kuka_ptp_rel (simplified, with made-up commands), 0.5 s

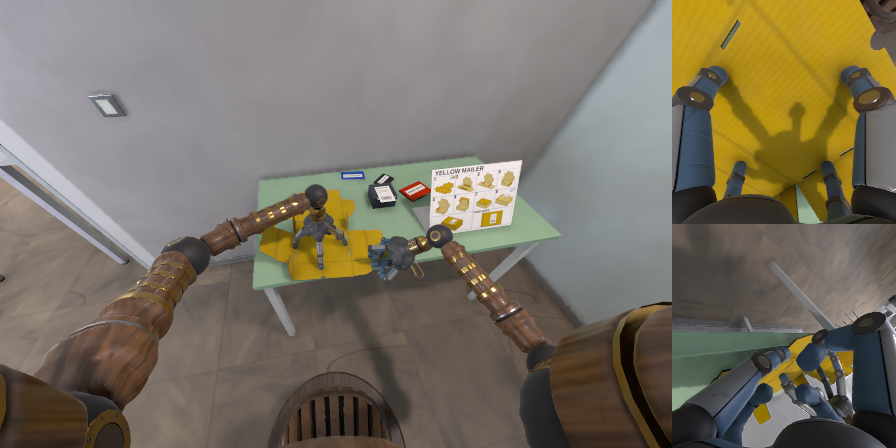R joints 81 40 -97 104 77 -74 -62, 587 -193 14, 11 68 -73, 11 72 68, 15, tips 0 0 179, 34 0 132, 0 34 132, -34 0 132. L joints 24 59 -87 83 59 -89 59, 696 27 18, 0 0 -100, -100 -1 0, 195, tips 0 110 179, 110 0 179, 0 -110 179, -109 0 179. Torso joints 375. Base. Camera 109 -6 817, 66 -4 -75, -6 -100 0

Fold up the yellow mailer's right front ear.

R: PTP_REL {A1 -0.38, A2 -0.18, A3 -0.05, A4 0.21, A5 -0.41, A6 0.15, A7 0.56}
R: GRIP(14.0)
R: SET_thumb({thumb_x 0.0, thumb_y 1.0, thumb_z -1.1})
L: PTP_REL {A1 0.04, A2 -0.01, A3 0.01, A4 -0.04, A5 0.03, A6 0.03, A7 -0.08}
L: GRIP(185.3)
L: SET_thumb({thumb_x 0.0, thumb_y 1.3, thumb_z 0.0})
L: SET_ring({ring_x -0.3, ring_y -1.5, ring_z 0.4})
SET_base({forward 0.0, left -0.2, turn_left -0.05})
